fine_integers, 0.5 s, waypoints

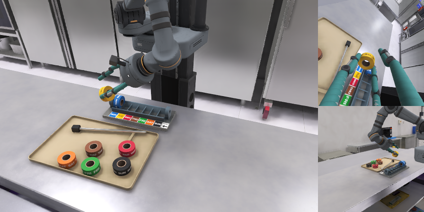R 462 44 155, 10 -82 -56, -7 -57 82, 65. Base. Camera 991 624 592, -68 -46 -57, -54 84 -3
46171,4364,15460,21739,-171,1450,6507,0,0,0

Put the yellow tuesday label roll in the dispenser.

38843,6213,13050,18591,1961,1404,6138,-1,2,3
